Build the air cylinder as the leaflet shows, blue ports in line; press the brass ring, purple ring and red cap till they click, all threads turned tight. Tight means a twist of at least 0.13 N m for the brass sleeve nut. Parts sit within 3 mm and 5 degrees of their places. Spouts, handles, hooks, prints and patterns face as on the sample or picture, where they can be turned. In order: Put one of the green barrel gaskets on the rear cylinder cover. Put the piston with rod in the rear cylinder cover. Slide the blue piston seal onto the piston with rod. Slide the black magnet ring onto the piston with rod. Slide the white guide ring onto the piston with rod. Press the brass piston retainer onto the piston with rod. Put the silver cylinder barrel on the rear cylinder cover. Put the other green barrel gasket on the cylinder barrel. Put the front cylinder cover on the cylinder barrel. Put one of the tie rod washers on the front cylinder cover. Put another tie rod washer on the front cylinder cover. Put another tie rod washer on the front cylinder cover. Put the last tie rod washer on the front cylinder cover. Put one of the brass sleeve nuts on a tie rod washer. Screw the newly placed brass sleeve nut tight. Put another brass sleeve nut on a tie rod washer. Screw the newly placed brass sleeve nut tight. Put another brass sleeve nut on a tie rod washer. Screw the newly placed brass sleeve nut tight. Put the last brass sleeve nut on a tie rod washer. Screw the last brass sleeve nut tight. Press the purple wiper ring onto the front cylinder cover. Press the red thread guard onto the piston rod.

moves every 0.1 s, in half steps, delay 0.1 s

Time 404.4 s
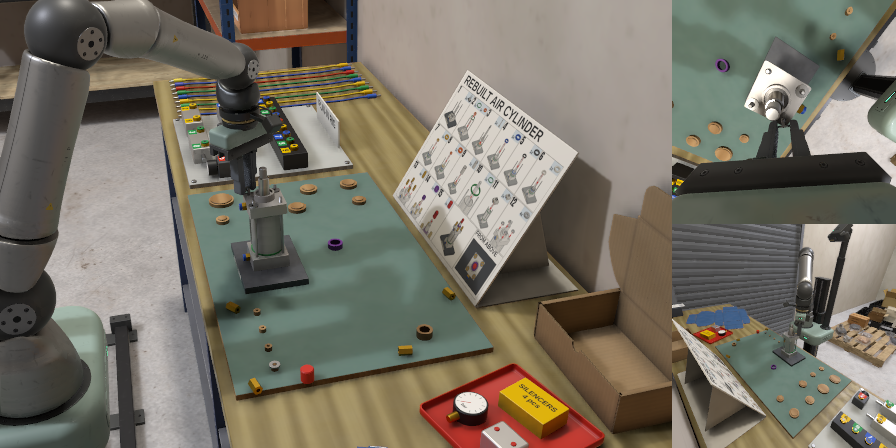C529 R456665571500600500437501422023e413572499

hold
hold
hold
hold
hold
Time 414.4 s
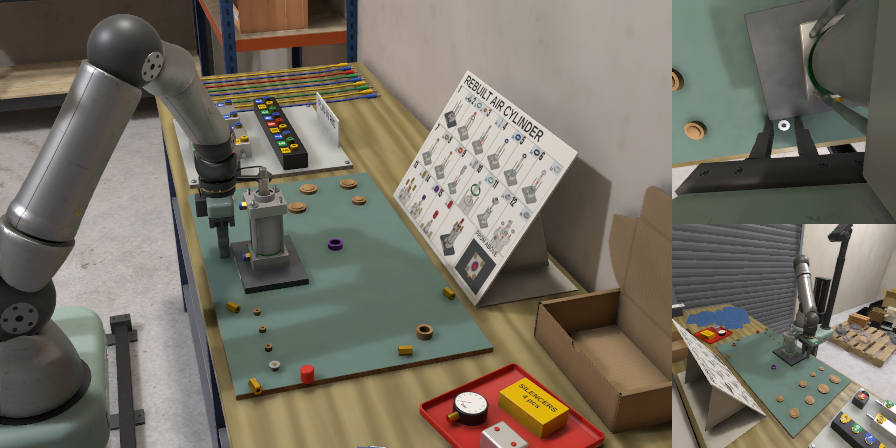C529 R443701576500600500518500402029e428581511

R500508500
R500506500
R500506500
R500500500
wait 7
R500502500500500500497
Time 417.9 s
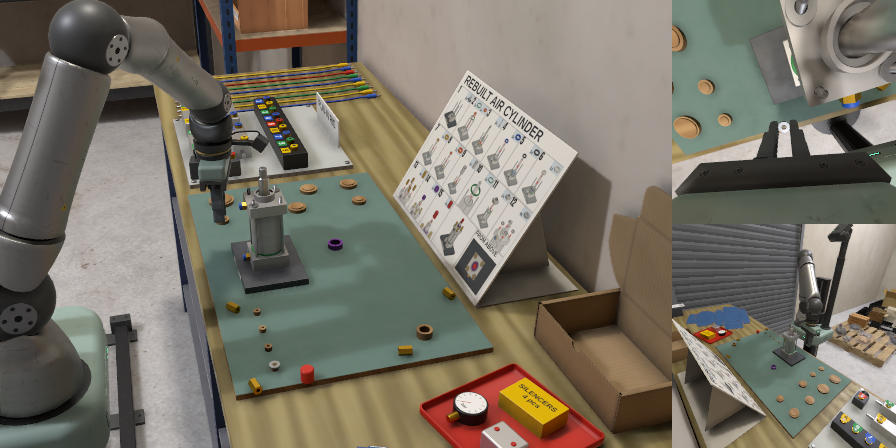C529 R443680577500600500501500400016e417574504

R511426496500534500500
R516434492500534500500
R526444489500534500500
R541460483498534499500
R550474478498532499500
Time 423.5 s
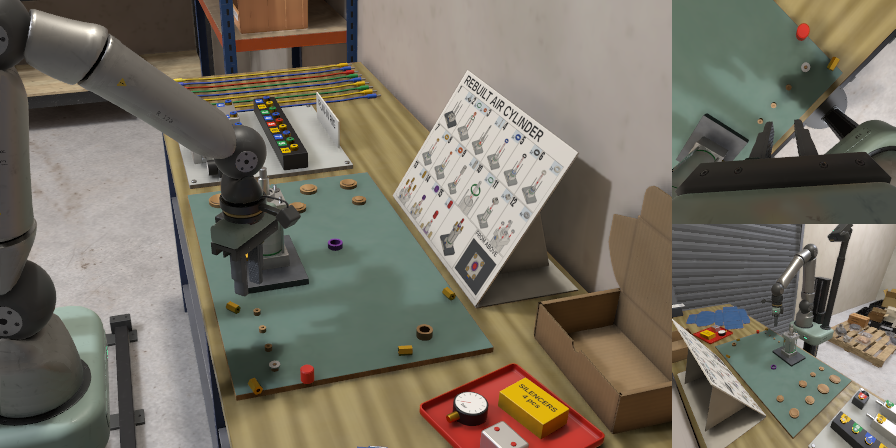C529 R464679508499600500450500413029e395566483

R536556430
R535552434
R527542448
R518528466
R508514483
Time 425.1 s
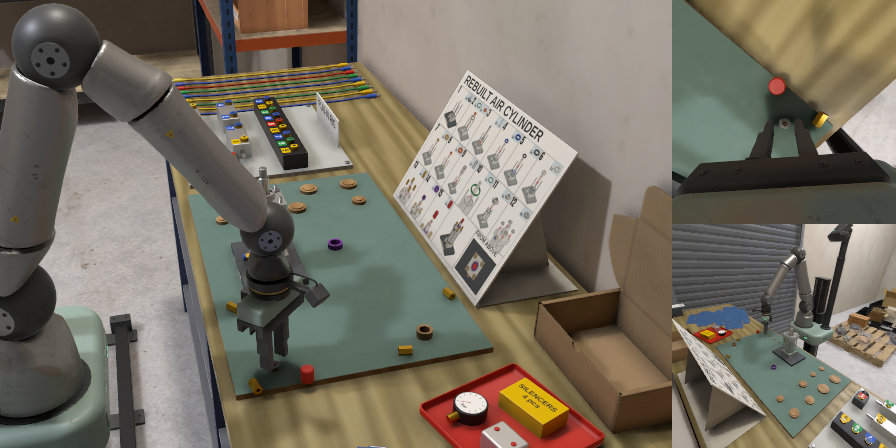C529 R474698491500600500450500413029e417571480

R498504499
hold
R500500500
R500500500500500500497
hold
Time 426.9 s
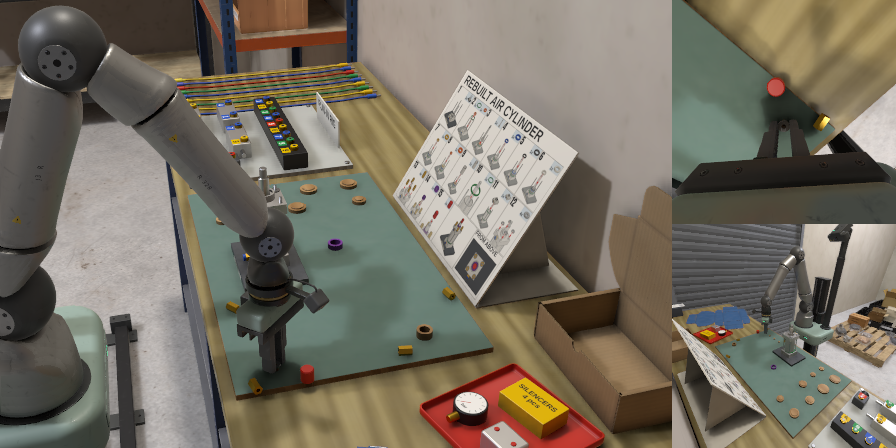C529 R474700490500600500450500413016e418571480

R500476503
R500460510
R502448524
R500446553
R499452580
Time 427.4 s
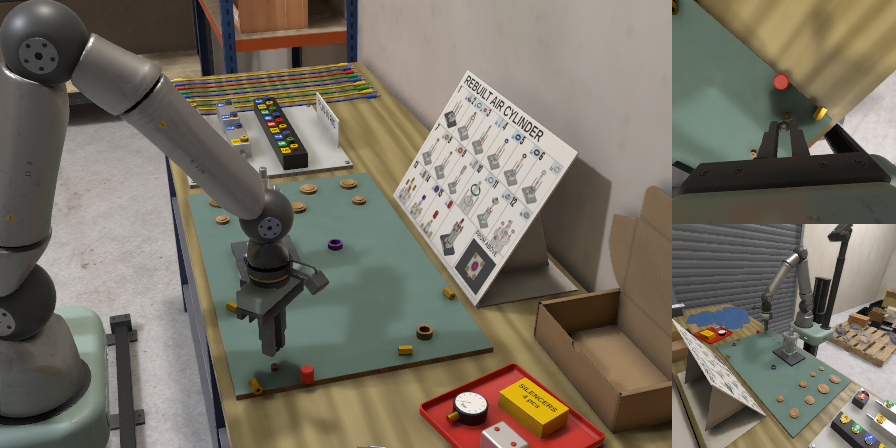C529 R474692493500600500450500413016e411569480

R498454594
R498452594
R498452594
R500452596
R500452596
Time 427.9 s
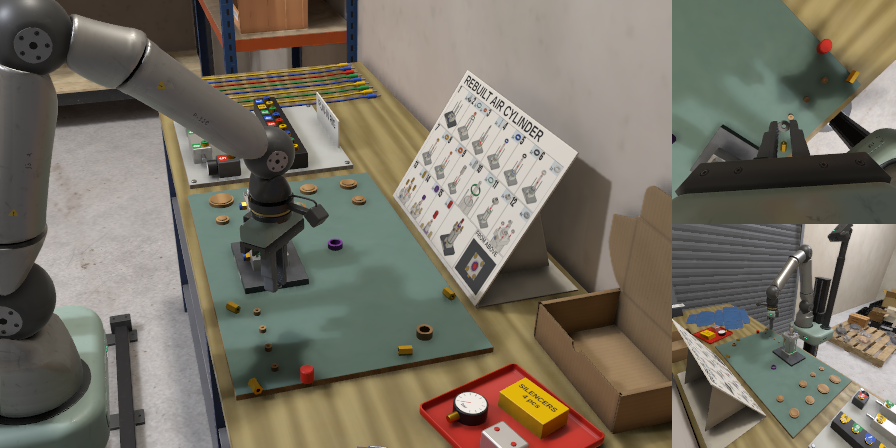C529 R473678518500600499450499413016e407568485

R497454596
R497454596
R499456597
R500456596
R499460590
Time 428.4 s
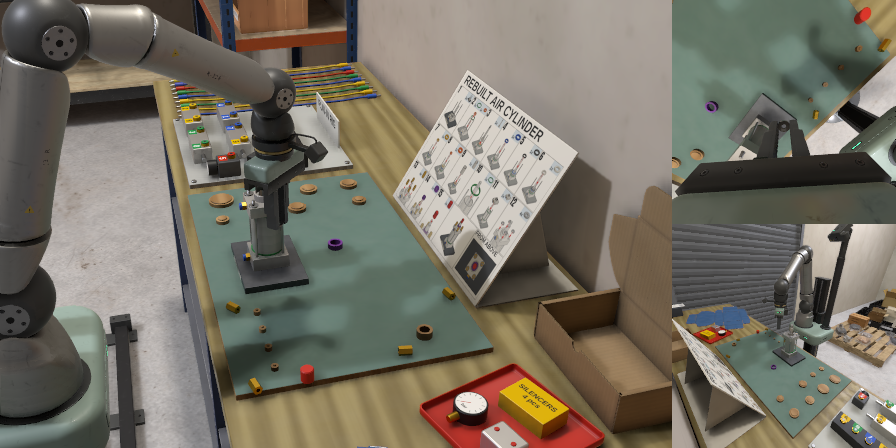C529 R473665544500600499450499413016e410569492

R500470573
R500480550
R499490524
R500496507
hold
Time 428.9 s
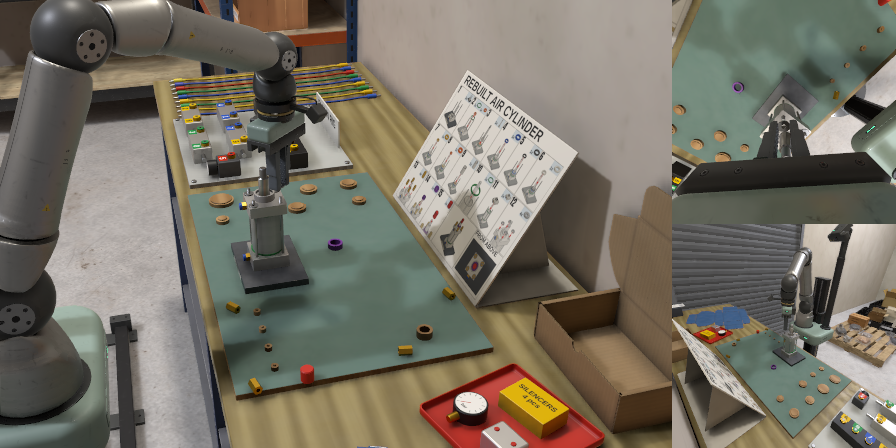C529 R473658561500600499450499413016e415572498

hold
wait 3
R500502500
R500506500
R500510500
R500510500
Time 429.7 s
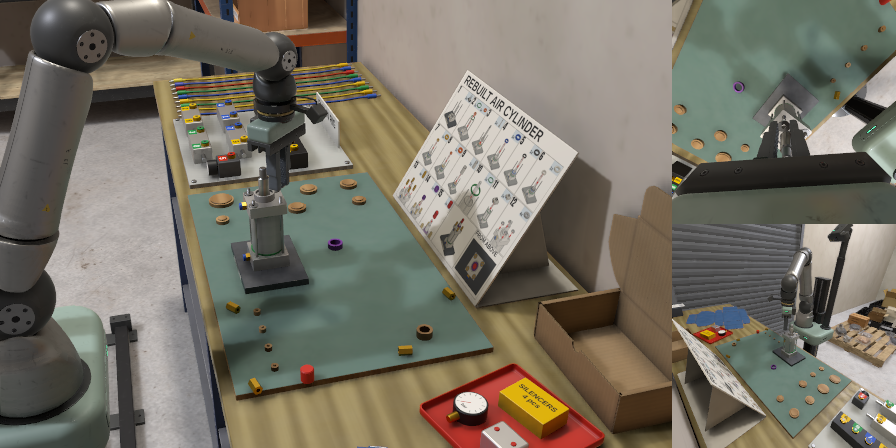C529 R473658561500600500450500413016e415572498

R500510500
R500510500
R500510500
R500510500
R500508500
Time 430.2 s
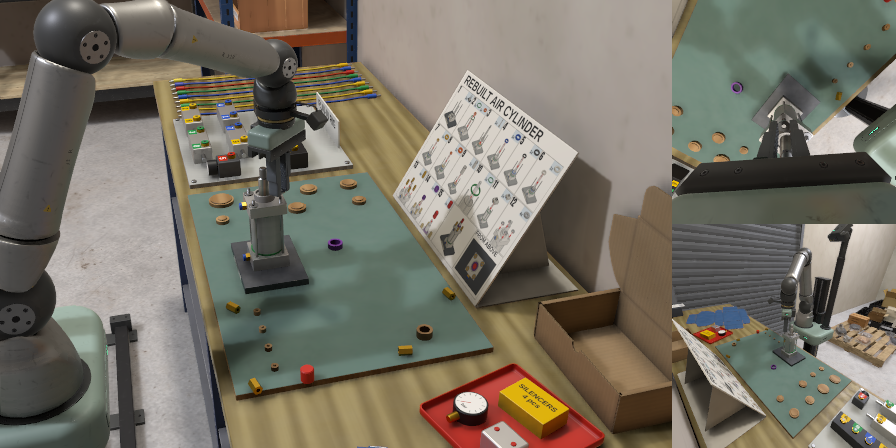C529 R473661561500600500450500413016e416572498

R500508500
R498510499
R500510500
R500510500
R500510500
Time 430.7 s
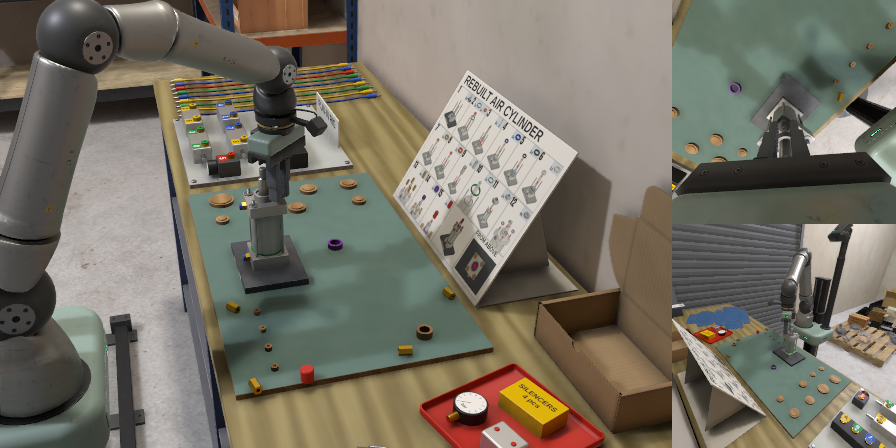C529 R473664561500600500450500413016e417573499

R500506500
hold
hold
hold
R500500500500500500508
hold
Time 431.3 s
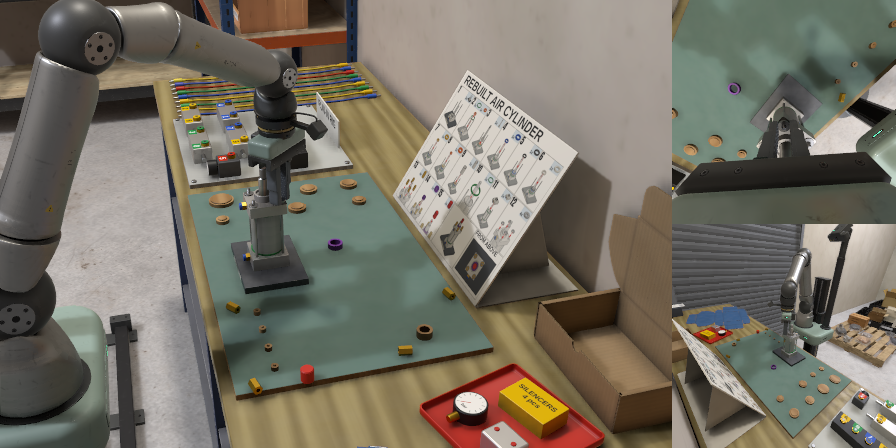C529 R473665561500600500450500413016e417573499

hold
hold
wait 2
R500480500
R497462498500500497500
R489462481494502488500
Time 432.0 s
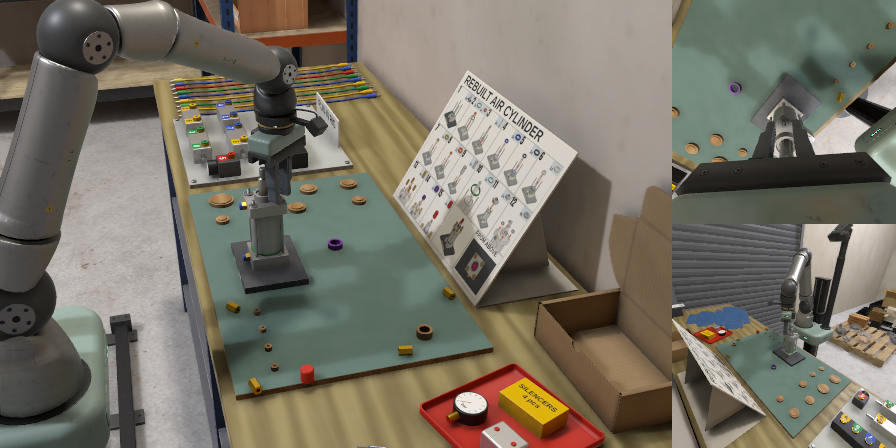C529 R473662561500600500450500413024e416573499

R480472464487504480500
R474482455483504472500
R472492451482506471500
R470506450482506471500
R472520451482506471500
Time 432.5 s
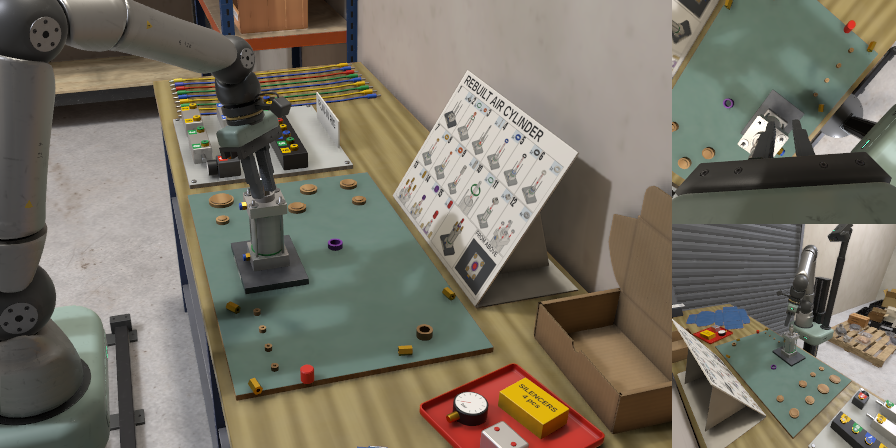C529 R467657551522597486446500416024e402568494

R471536453482506471500
R471552453481504473505
R472566454482504474500
R474578455481506475500
R476580456483506477500
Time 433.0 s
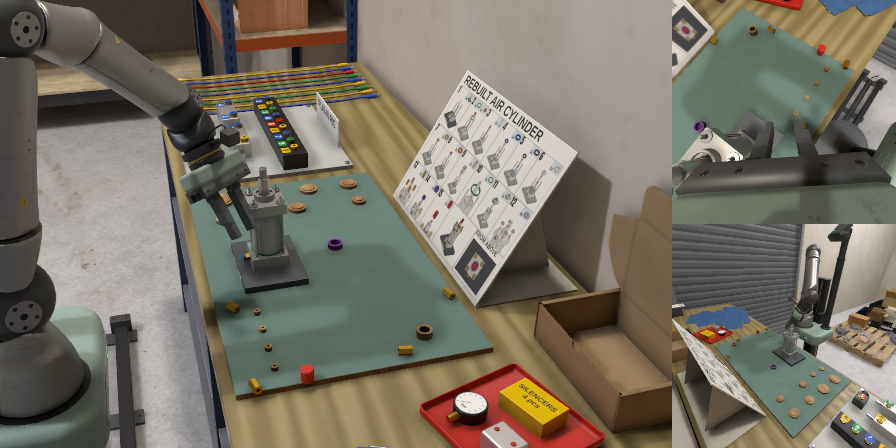C529 R459671537545584469443500418029e396566492

R478576460484506478500
R483558469488504483500
R489540481491502488500
R493520490
hold
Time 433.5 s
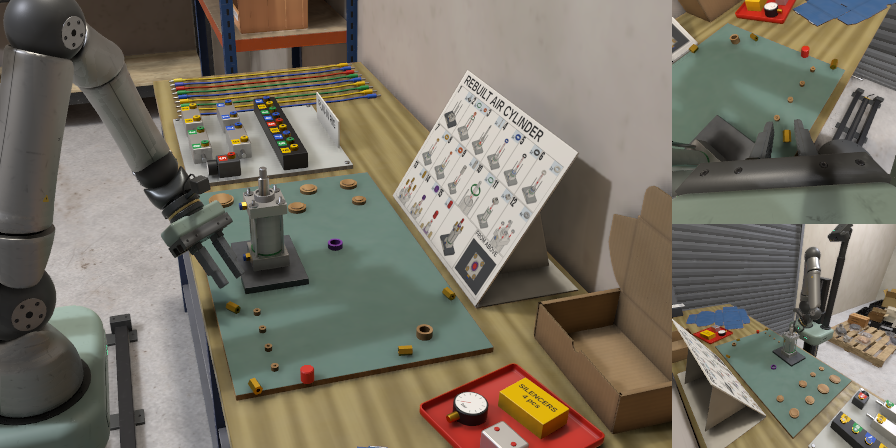C529 R454687529556571458440500420029e405570504

hold
hold
R500500500
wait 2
R499520502500504500500e523510515
R500538503500506500500e538520532
R500546503e536524535
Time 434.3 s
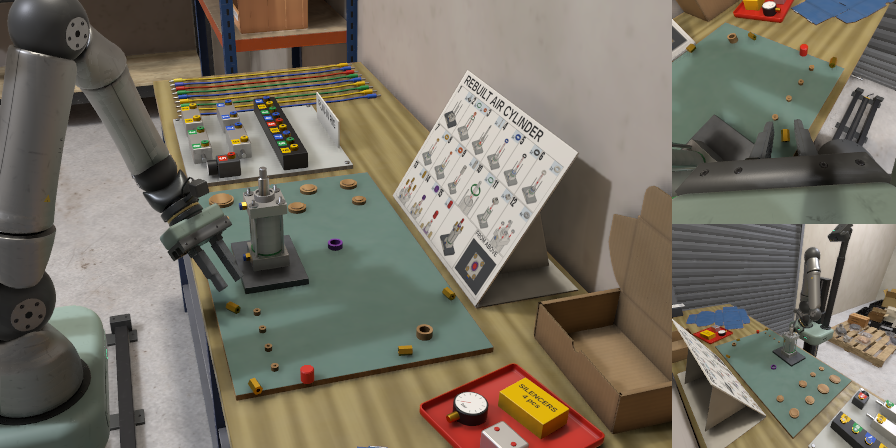C529 R453689529556571457439500421029e407572506

R497544500
R500536500
R500526500
R498512499
R500502500
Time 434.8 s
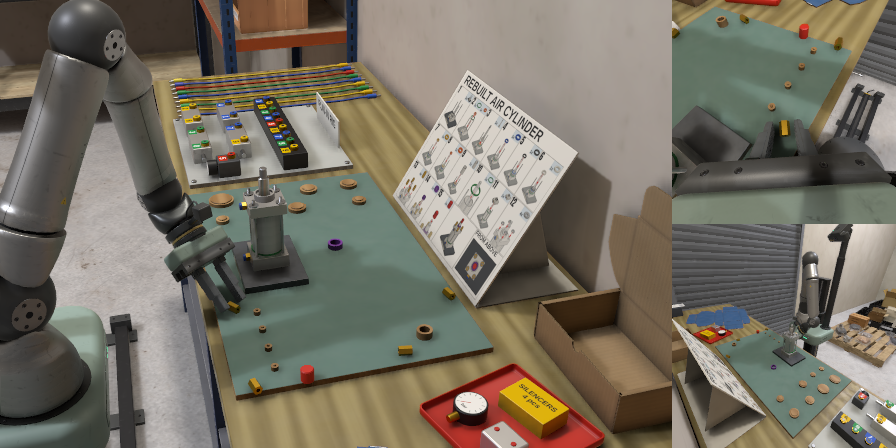C529 R454699529555571456438500422029e415577514

hold
R500500500500502500495
hold
R500500500500500500495
R500500500500500500495
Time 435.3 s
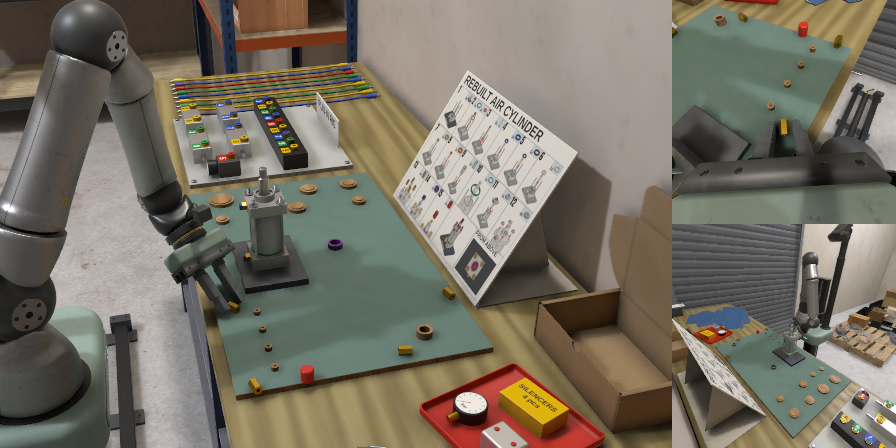C529 R453700529555571456437500422021e415577514

R500500500500500500495
R500500500500500500495
R500500500500500500495
hold
R500500500500500500495
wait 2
R500490500
R500476500
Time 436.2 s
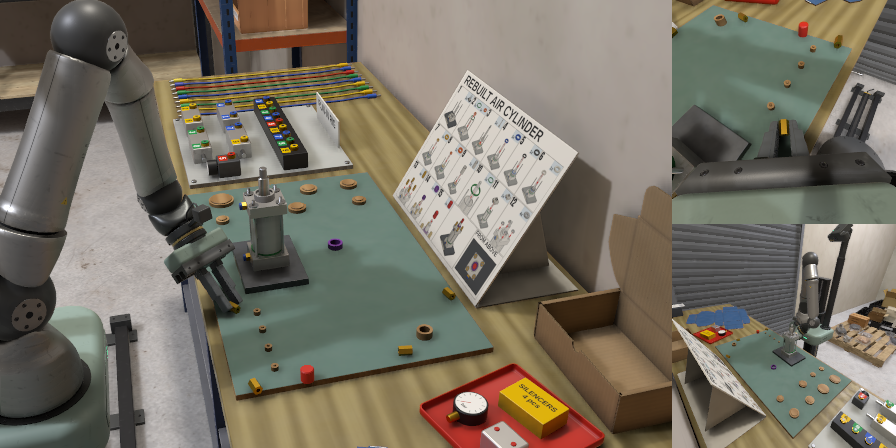C529 R453700529555571456437500422015e415577514

R503456502502500501500
R505440506505500506500
R510428513513502515500
R515422519519502525500
R519426522521502529500
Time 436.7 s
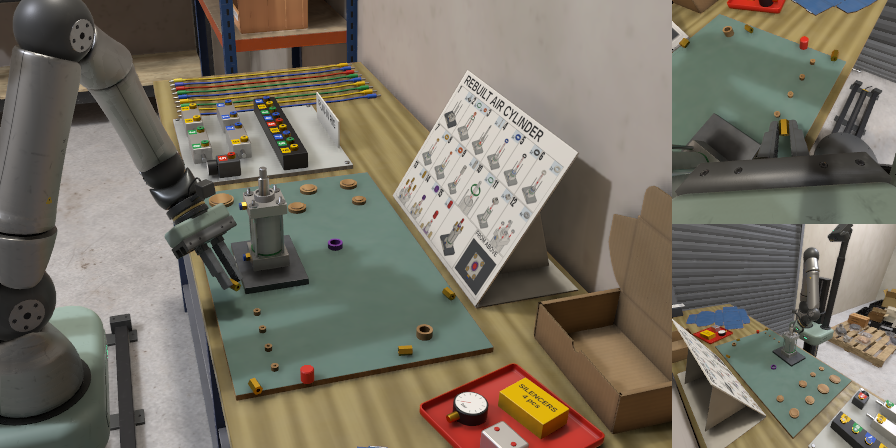C529 R455686531550576459437500422015e406570502

R519436522522502527500
R519450525524502528500
R519460525524502528500
R520468523524502528500
R520474523524502528500
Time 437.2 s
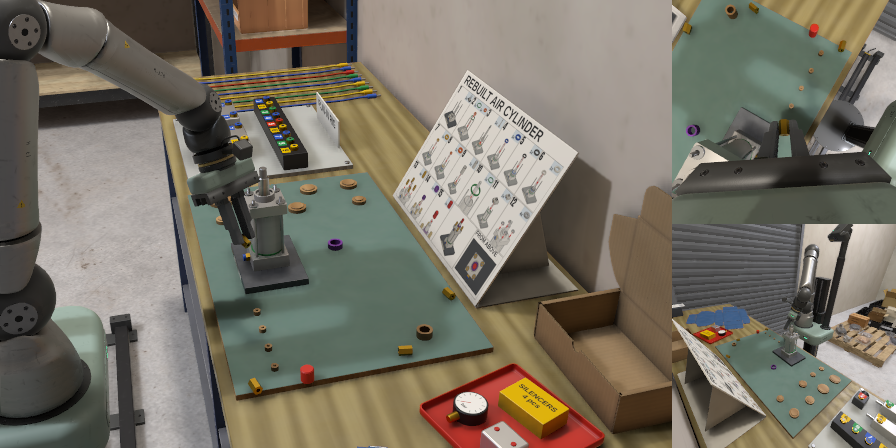C529 R460670537526594478435500424015e397566490

R520480523524502528500
R519484525524502528500
R517484523525502529500
R519486525525502529500
R520488523525502527500
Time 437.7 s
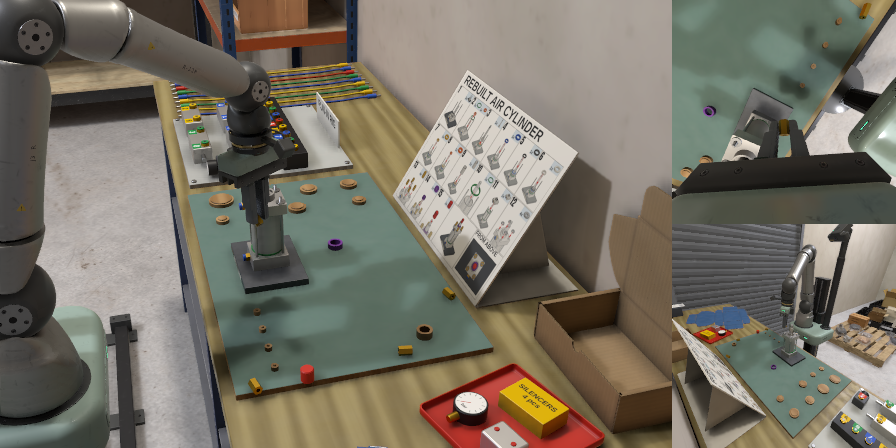C529 R465664544499600500434500425015e403568490

R517490523525504527500
R517492523524504528500
R520492523527502528500
R520492523527502528500
R517492523525502527500
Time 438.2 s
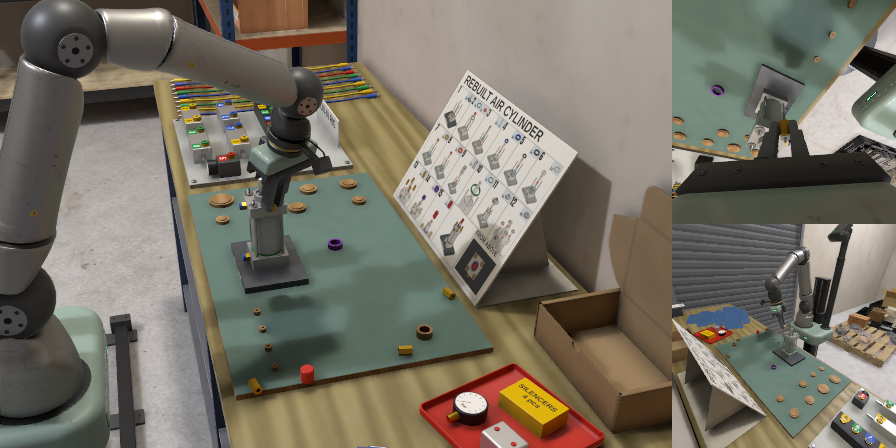C529 R471661550474593524432500427015e416571490

R519494525525502527500
R519492522525504527500
R517492521523504525500
R512494517520502520500
R507498510511500511500
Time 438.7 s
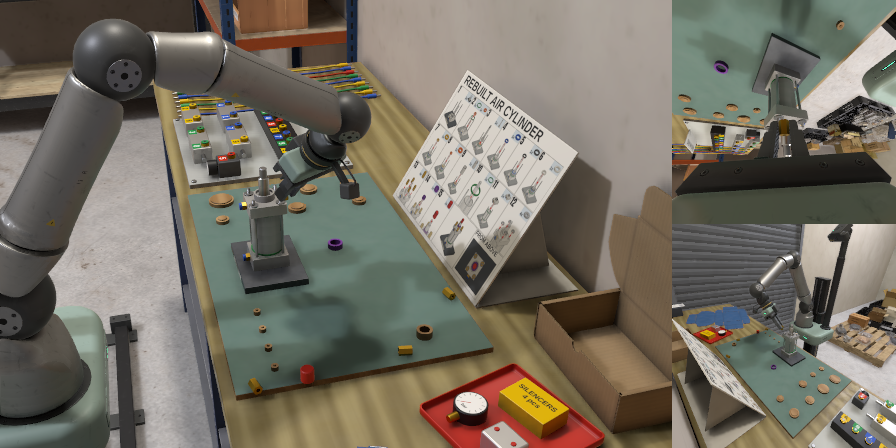C529 R476659556453576546430499429015e431578489

hold
hold
hold
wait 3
R494500505
R487500513
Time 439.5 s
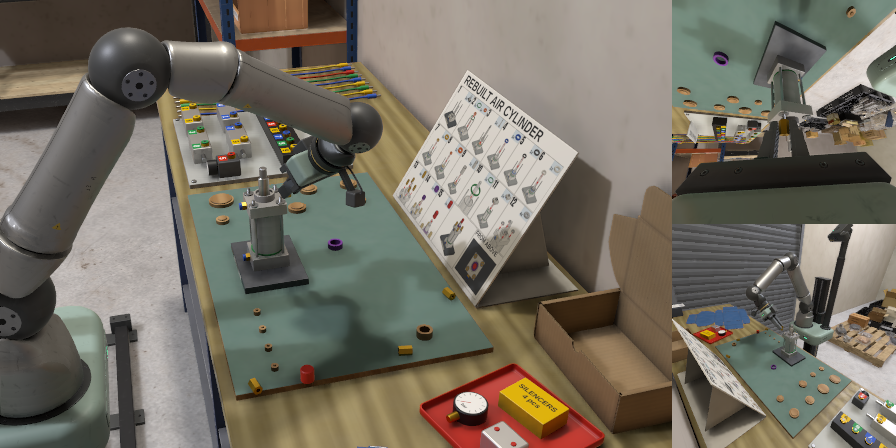C529 R477658558449571549430500429015e434580488

R485502516502500501500
R487504513
R492508507
R495510504
hold
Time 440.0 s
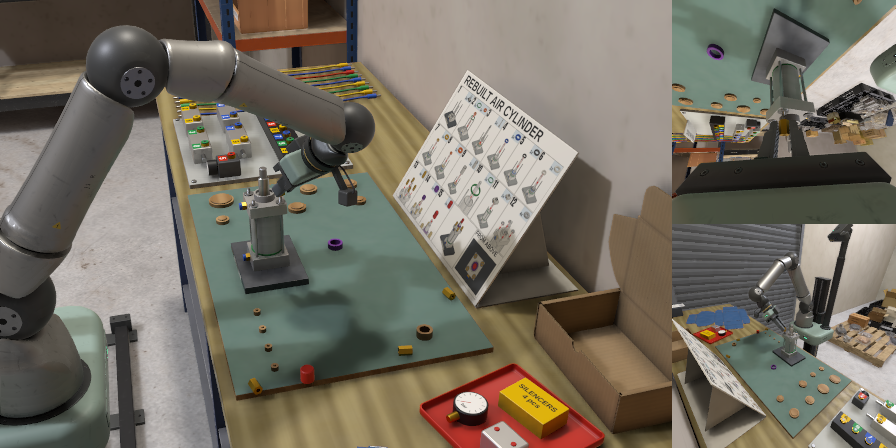C529 R474659561449570550430500429015e434580489

hold
hold
R501502498
R500506500
R500508500
R500508500
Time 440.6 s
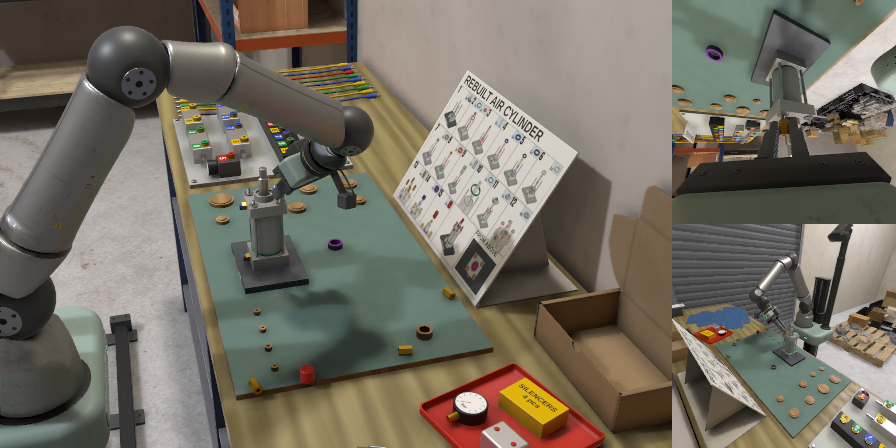C529 R473661561449570550430500429015e434580489

R500506500
R500504500
hold
hold
R500500500
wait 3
R500500500500500500510
R500500500500500500505
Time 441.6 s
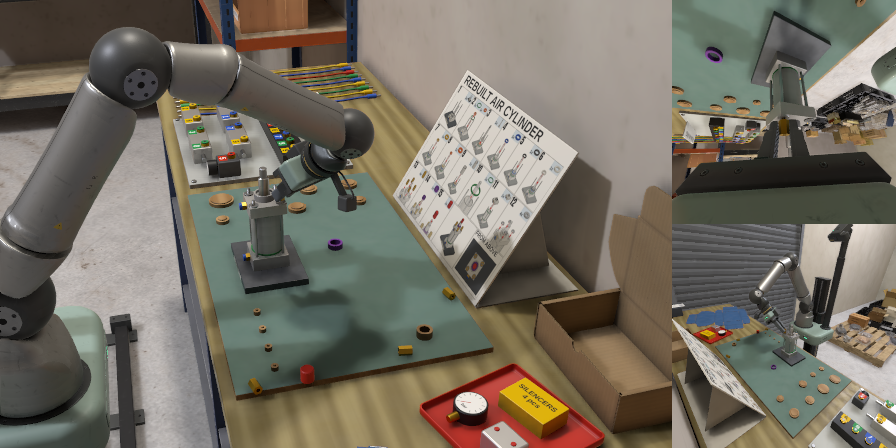C529 R473662561449570550430500429015e434580489

hold
hold
R500500500497500498500
R500502500489500489500
R499502502480500480500
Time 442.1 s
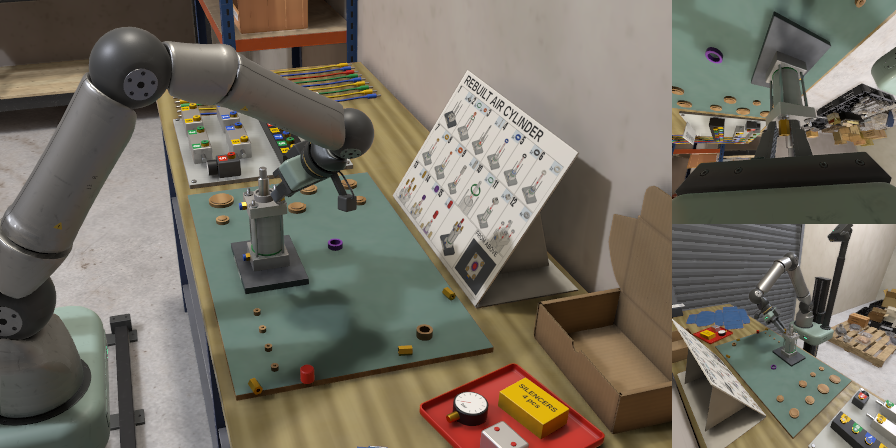C529 R474662561450571549430500429020e434580489

R499502502477500475500
R500500500475500473500
R498498499473500472500
R500498500473500472500
R499500502475500473500
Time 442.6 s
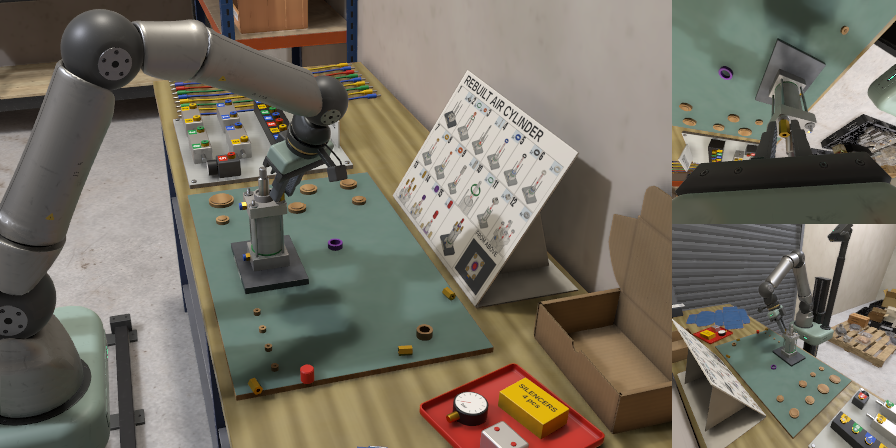C529 R473662561468589531430500429020e424575494

R499500502474500475500
R500498500472500474500
R500500500475500473500
R500500500478500476500
R500498500483500482500
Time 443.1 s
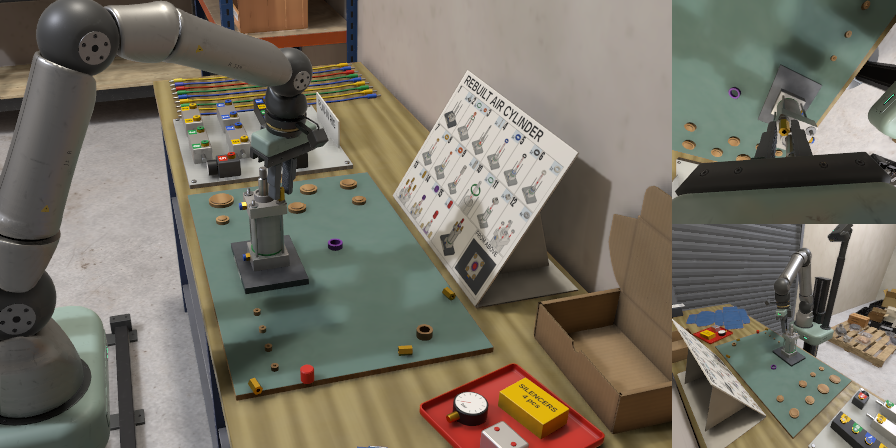C529 R473662561492599508430500429020e416572498

R499500502492500491500
R500500500497500498500
hold
hold
R498500499500454500500
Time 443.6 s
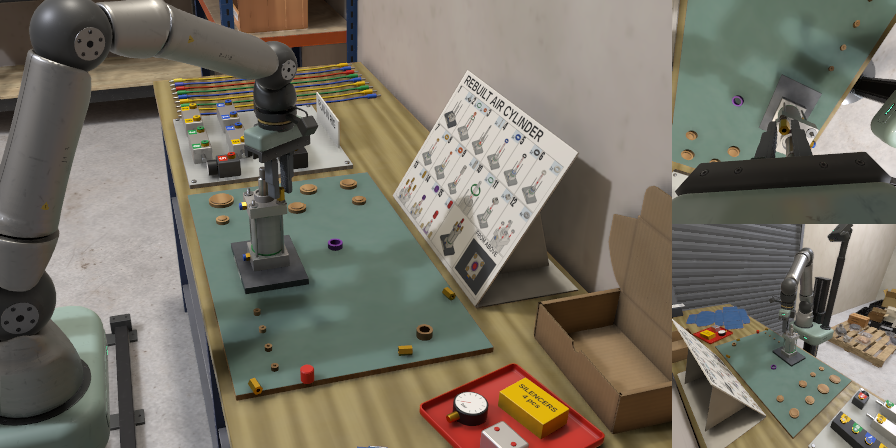C529 R473662561501600500430500429020e414572500

R498500499500410500500
R500500500500396500500
R499500502500394500500
R500500500500394500500
R500500500499394502500
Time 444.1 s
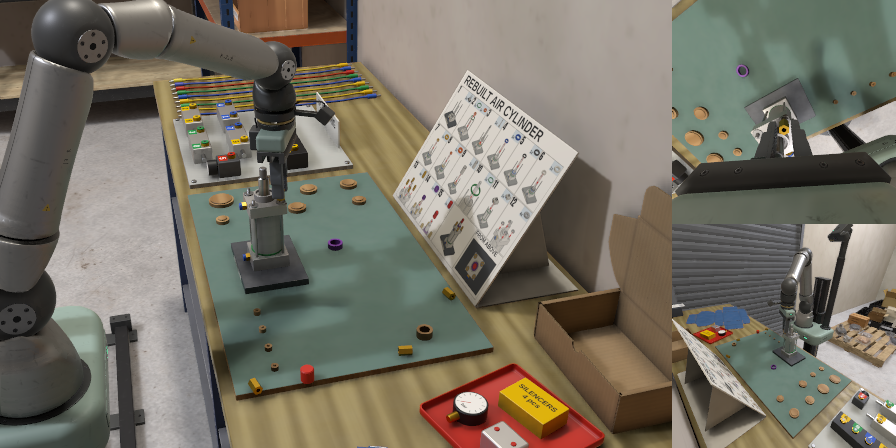C529 R473661561501600500497500400020e415572498

R500500500499394502500
R500500500500394500500
R500500500500394500500
R500500500500394500500e517504485
R500500500500394500500
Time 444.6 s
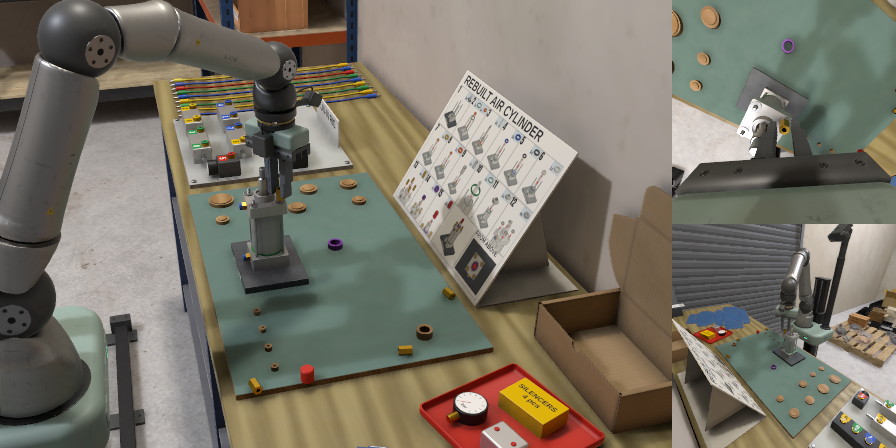C529 R473661561500600500583500444020e418573496

R500500500500394500500
R499500502500394500500
R500500500500394500500
R500500500500394500500
R500500500500394500500
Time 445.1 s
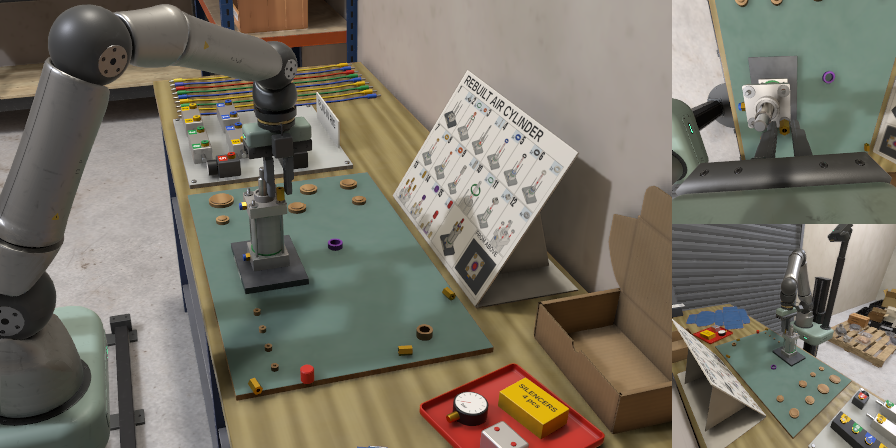C529 R473661561500600500591500542020e422574492

R500500500500394500500
R500500500500402500500
R500500500500440500500
R501500498500480500500
hold
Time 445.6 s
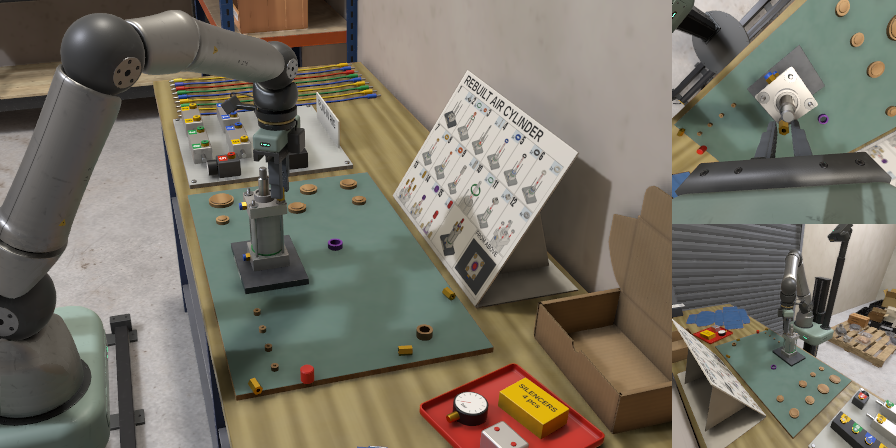C529 R473661561500600500527500596020e427576489

hold
R500500500500500500496
hold
hold
R499500502500500500496
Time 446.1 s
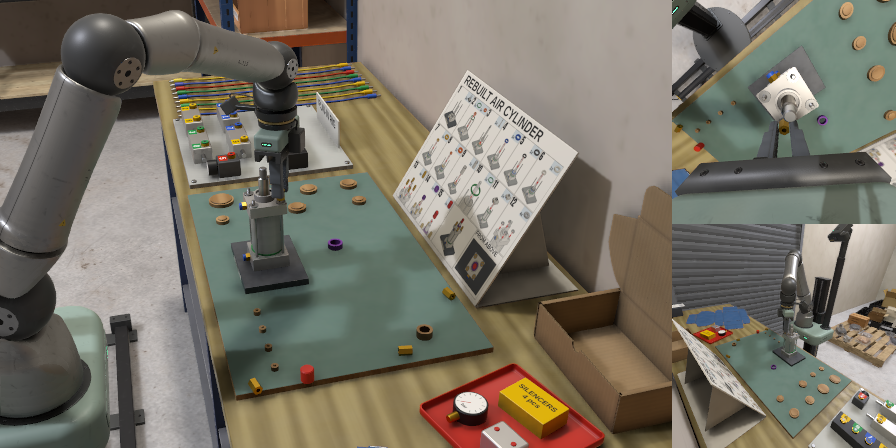C529 R473661561500600500525500597016e427576488

hold
R500500500500500500497
hold
R500500500500500500497
R500500500500508500497
R500500500500544500497
R500500500500584500497
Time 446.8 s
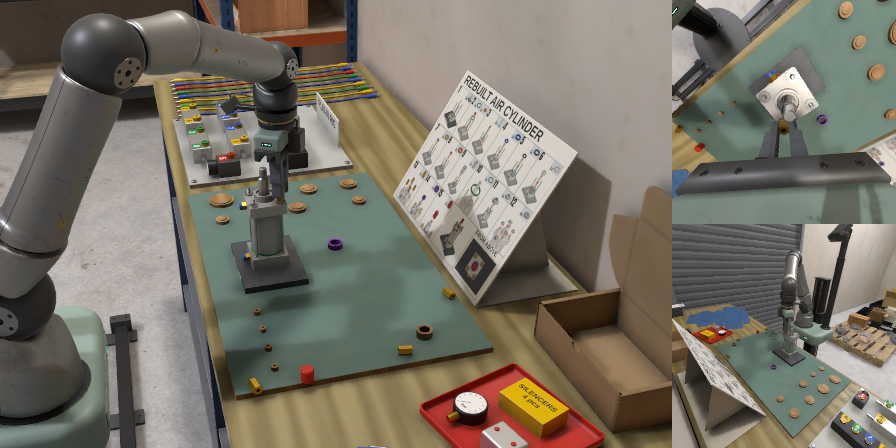C529 R473661561500600500527500596013e427576489

R500500500500600500497
R500500500500602500497
R500500500500604500497
R500500500500604500497e488496509
R500500500500602500497
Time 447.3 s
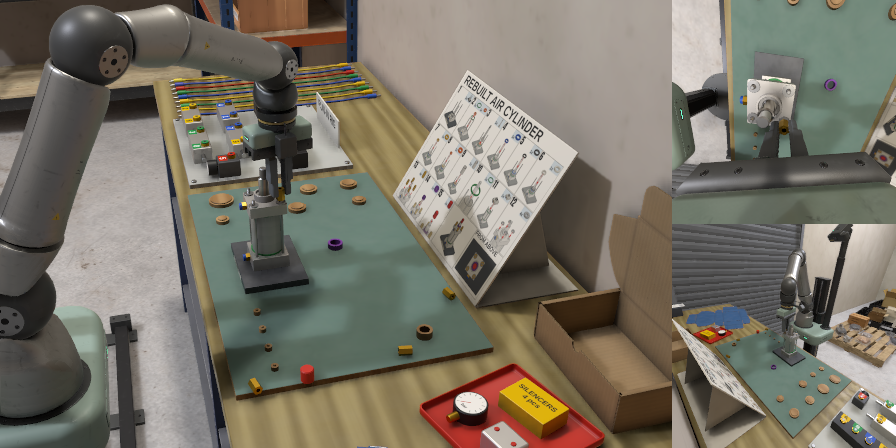C529 R473661561500600500593500538013e422574493

R500500500500602500497
R500500500500604500506
R500500500500604500500
R500500500500604500500
R500500500500604500500
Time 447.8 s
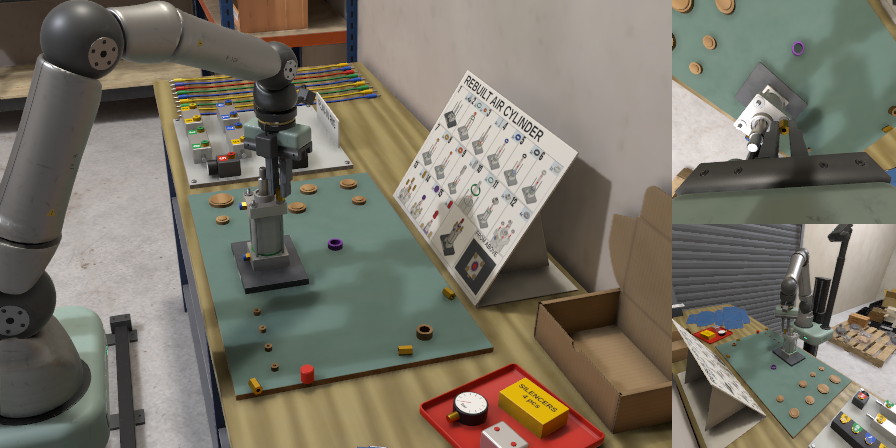C529 R473661561500600500582500443013e418573496

R500500500500604500500
R500500500500602500500
R500500500500602500500
R500500500500604500500
R500500500500604500500
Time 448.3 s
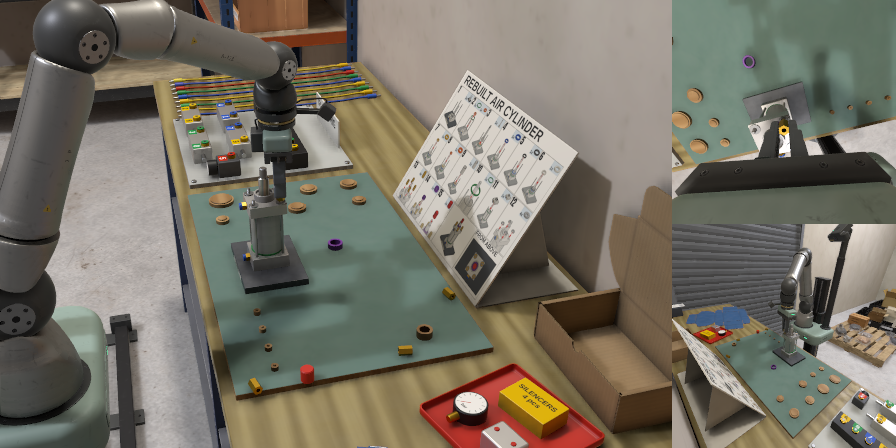C529 R473662561500600500498500400013e415572498

R500500500500604500500
R500500500500604500500
R500498500500602500500
R500498500500602500500
R500498500500604500500
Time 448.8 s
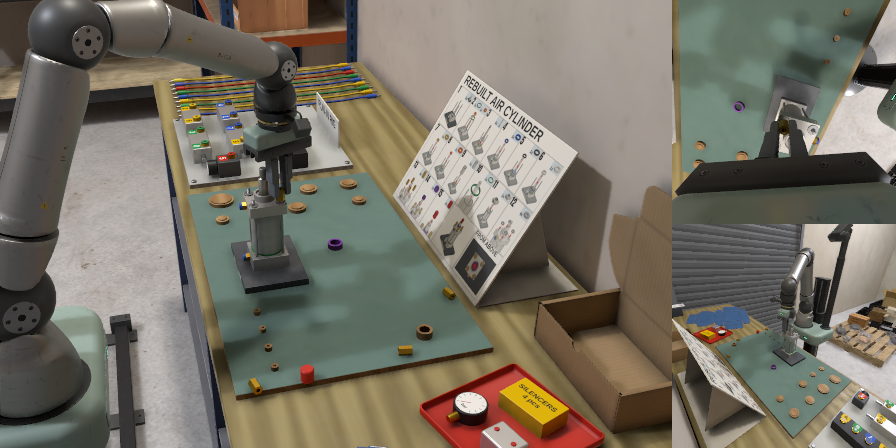C529 R473662561500600500415500447013e413572501

R500498500500604500500
R500498500500596500500
R500498500500560500500
R500498500500520500500
hold
